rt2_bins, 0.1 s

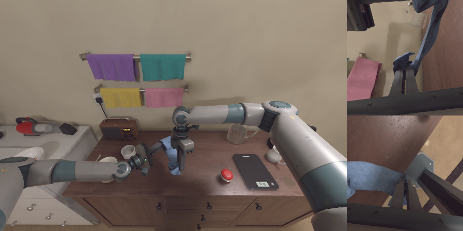R 455 -34 280, -28 -1 -96, -87 -42 26, 8. L 605 51 283, 72 -69 -9, -30 -19 -94, 4. Base. Head 0 35. Camera 144 1 801, 82 0 -58, 0 -100 0

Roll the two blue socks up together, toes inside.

0 127 136 131 128 131 121 244 129 130 129 127 127 118 246 128 128 128 128 128
